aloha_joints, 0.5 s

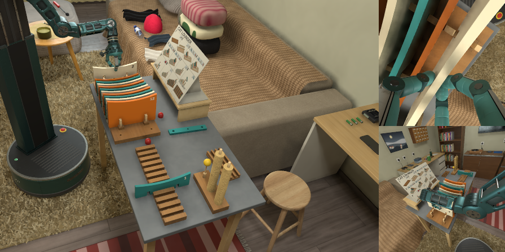R joints -63 22 71 -42 -96 -88, 338 334 923, 3 -1 -100, -84 53 -3, 5, tips 0 -19 153, 6 3 150, -6 3 151. Torso joints 838. Base. Camera 1558 -894 2014, -36 66 -66, 82 56 11
[-1.098, 0.376, 1.247, -0.731, -1.668, -1.535, 0.03, 0.000, -0.019, 0.153, 0.006, 0.003, 0.150, -0.006, 0.003, 0.151, 0.838, 0.000, 0.000, 0.000]

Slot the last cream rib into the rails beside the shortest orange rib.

[-1.100, 0.394, 1.114, -0.727, -1.583, -1.457, 0.08, 0.000, 0.004, 0.140, -0.015, -0.009, 0.134, 0.018, -0.011, 0.132, 0.838, 0.000, 0.000, 0.000]
